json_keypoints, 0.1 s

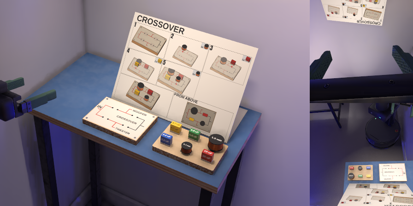R 395 372 302, 87 47 -14, -49 85 -18, 110. Base. Camera 321 -515 935, 31 73 -61, 93 -36 5
{"arm": {"points": [290.3, 315.7, 318.7, 426.7, 317.1, 313.4, 362.6, 427.8, 289.9]}, "base": [0.0, 0.0, 0.000]}

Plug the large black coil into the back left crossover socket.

{"arm": {"points": [292.5, 315.7, 318.2, 428.8, 317.2, 312.6, 364.7, 427.8, 289.3]}, "base": [40.7, 0.0, 0.000]}
